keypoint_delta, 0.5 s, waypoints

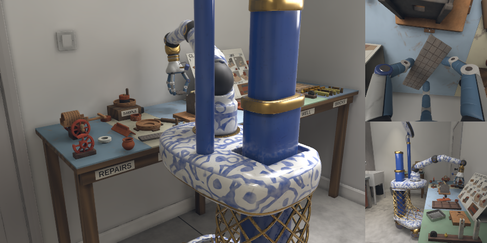R -35 343 1645, 8 99 -11, -97 6 -22, 66, tips 0 -36 147, 37 23 148, -38 22 148. Base. Camera 442, -1 29 96, 100 3 0

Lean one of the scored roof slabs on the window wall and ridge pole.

R490486478509481445538500494t500506498i501497500m499497500 B500500500
